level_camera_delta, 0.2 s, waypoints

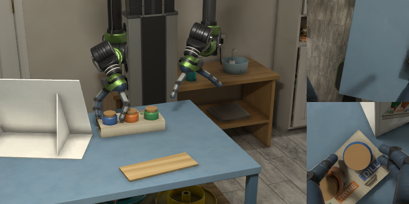R -167 737 1715, -17 90 -39, -91 0 41, 76, tips 0 -47 145, 12 46 146, -12 46 147. L 161 714 1862, 20 94 -28, -91 7 -41, 126, tips 0 102 127, 12 -103 129, -12 -102 129. Base. Camera 807, 0 37 93, 100 1 0

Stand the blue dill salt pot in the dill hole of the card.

R500461502500500500501t500500500i500500500m500500500 L500500500t500501500i500500500m500500500 B500500500
